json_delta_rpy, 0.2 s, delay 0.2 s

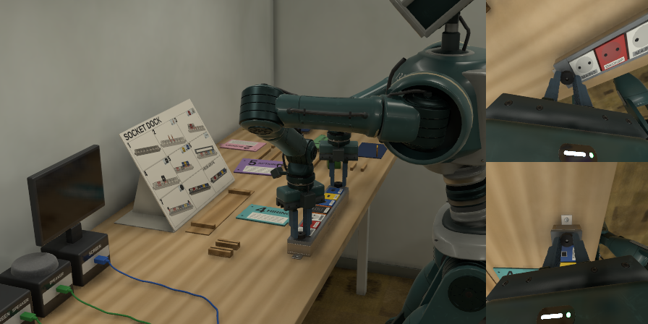R 345 -307 59, -1 -1 -100, -97 -22 1, 23. L 345 67 60, 0 0 -100, -66 -75 0, 25. Base. Camera -105 1514 757, 36 -87 -32, -93 -38 -2

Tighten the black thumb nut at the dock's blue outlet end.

{"right": {"position": {"x": -0.2, "y": 0.8, "z": -0.1}, "rotation": {"roll": 0.3, "pitch": 0.1, "yaw": -2.7}, "grip": 0.00}, "left": {"position": {"x": -0.7, "y": -0.3, "z": -0.1}, "rotation": {"roll": 0.0, "pitch": 0.0, "yaw": -2.7}, "grip": 0.00}}
